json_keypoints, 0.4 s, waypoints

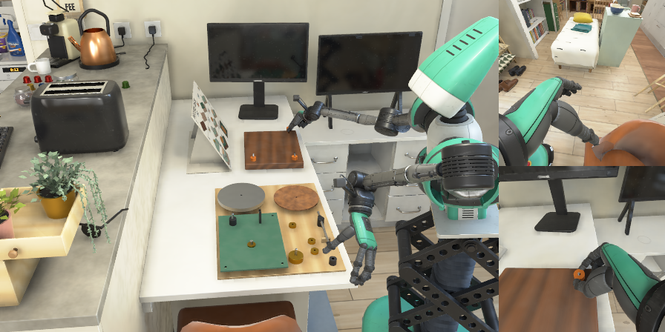R 626 -690 64, 62 -2 -78, -3 -100 0, 9, tips 15 31 124, 15 64 125, 7 45 63, -10 43 56, -22 42 51. L 347 412 215, 50 35 -79, 65 -76 7, 96, tips 15 12 123, 21 -106 124, 4 -106 125, -13 -107 122, -28 -104 102. Base. Camera 359 1374 1034, 19 -85 -49, -98 -21 -2
{"right": {"points": [551.3, -688.1, 157.5, 626.4, -675.7, 63.7, 625.7, -704.5, 63.7], "thumb": [15.3, 30.7, 123.8], "index": [15.1, 63.9, 125.0], "middle": [6.7, 45.0, 62.5], "ring": [-10.3, 42.9, 55.8], "little": [-22.0, 41.9, 50.7]}, "left": {"points": [286.8, 369.7, 310.0, 384.4, 368.1, 219.2, 309.5, 456.3, 211.2], "thumb": [15.0, 12.0, 123.1], "index": [21.1, -105.6, 124.2], "middle": [4.0, -106.2, 125.3], "ring": [-12.6, -106.9, 121.5], "little": [-28.1, -104.4, 102.2]}, "base": [0.0, 0.0, 0.000]}

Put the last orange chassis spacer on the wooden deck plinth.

{"right": {"points": [551.6, -688.0, 141.5, 626.8, -680.0, 47.8, 626.3, -700.0, 47.8], "thumb": [15.3, 34.7, 122.9], "index": [16.1, 59.9, 123.9], "middle": [6.7, 45.0, 62.4], "ring": [-10.6, 43.2, 55.6], "little": [-21.6, 41.9, 50.6]}}
